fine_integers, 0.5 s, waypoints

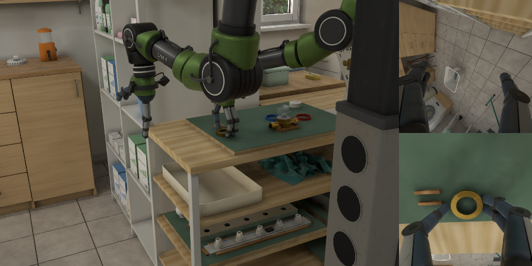R 603 71 893, 1 0 -100, -99 -16 -1, 62, tips 0 -39 145, 12 39 146, -12 39 146. L 515 386 1010, 53 19 -83, -78 -26 -56, 126, tips 0 75 145, 12 -74 147, -12 -74 147. Base. Camera -649 565 1360, 90 -29 -34, -32 -95 -3
60265,7106,89302,-23891,20363,-97,6153,0,-3931,14523,1152,3929,14645,-1151,3935,14635,51460,38616,101028,-21169,15241,-4537,12610,0,7518,14543,1151,-7407,14654,-1152,-7407,14654,0,0,0

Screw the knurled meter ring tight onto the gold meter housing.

60251,6999,89216,-23895,20389,-72,5195,0,-3444,14556,1152,3429,14645,-1151,3435,14635,51498,38605,101022,-21164,15243,-4528,12610,0,7519,14543,1152,-7410,14652,-1151,-7410,14652,0,2,2
